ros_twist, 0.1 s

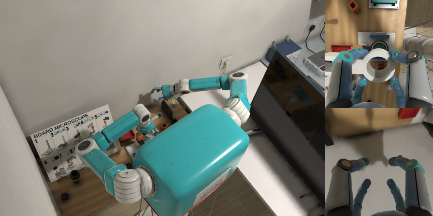R 534 -285 962, 62 35 -70, 54 46 71, 52, tips 0 -33 123, 33 0 123, 0 33 123, -32 0 123. L 325 -55 1022, -2 -24 -97, -79 -60 16, 52, tips 0 33 122, 34 0 123, 0 -33 123, -32 0 122. Base. Camera -352 557 2414, 43 -44 -79, -64 -77 8

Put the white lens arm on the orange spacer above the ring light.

right_twist: {linear: {x: 0.000, y: 0.000, z: 0.000}, angular: {x: 0.00, y: 0.00, z: 0.00}}
right_gripper: {position: 0.052}
right_thumb: {thumb_x: 0.000, thumb_y: 0.000, thumb_z: 0.000}
right_index: {index_x: 0.000, index_y: 0.000, index_z: 0.000}
right_middle: {middle_x: 0.000, middle_y: 0.000, middle_z: 0.000}
right_ring: {ring_x: 0.000, ring_y: 0.000, ring_z: 0.000}
left_twist: {linear: {x: -0.008, y: 0.006, z: -0.038}, angular: {x: 0.00, y: 0.00, z: 0.00}}
left_gripper: {position: 0.037}
left_thumb: {thumb_x: 0.000, thumb_y: 0.000, thumb_z: 0.000}
left_index: {index_x: 0.000, index_y: 0.000, index_z: 0.000}
left_middle: {middle_x: 0.000, middle_y: 0.000, middle_z: 0.000}
left_ring: {ring_x: 0.000, ring_y: 0.000, ring_z: 0.000}
cmd_vel: {linear: {x: 0.000, y: 0.000}, angular: {z: 0.00}}
